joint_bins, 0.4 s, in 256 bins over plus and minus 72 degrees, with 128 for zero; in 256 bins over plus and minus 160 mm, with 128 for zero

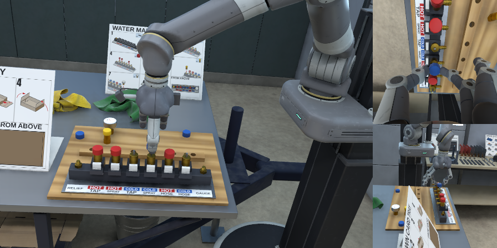R joints -49 44 -49 99 21 66 62, 605 128 151, -1 -1 -100, -9 -100 1, 22, tips 0 -24 175, 30 99 175, 0 21 178, -30 98 176. Torso joints 837. Camera 699 988 707, -18 -85 -49, -98 15 10

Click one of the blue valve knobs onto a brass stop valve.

131 128 131 128 131 128 125 13 128 128 128 128 128 128 128 128 128 128 128 128 128
